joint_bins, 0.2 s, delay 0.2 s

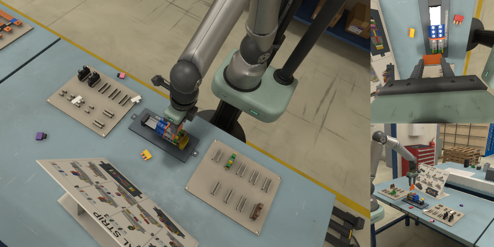R joints 35 13 27 117 -6 52 -95, 451 -76 161, 0 2 -100, -100 0 0, 43. Torso joints 472. Base. Camera 816 75 840, -48 -17 -86, -51 85 12

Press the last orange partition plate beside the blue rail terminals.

138 133 122 128 127 124 113 76 128 128 128 128
